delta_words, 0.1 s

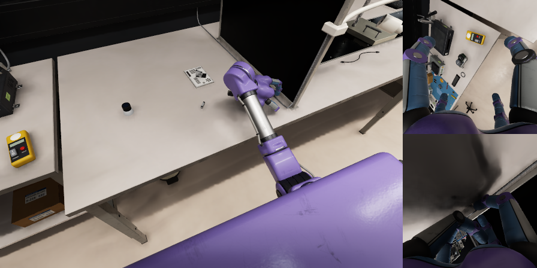R 297 591 632, 64 69 33, 61 -72 32, 0, tips 0 34 120, 25 0 167, 0 42 179, -25 0 167. L -557 240 188, -38 82 42, 92 33 18, 195, tips 0 110 179, 110 0 179, 0 -110 179, -110 0 179. Camera 601, 0 80 60, 100 0 0

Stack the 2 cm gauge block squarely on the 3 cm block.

R left 12 up 14 away 7 ccw 1t500500500i493499496m500500500r507500497 L right 0
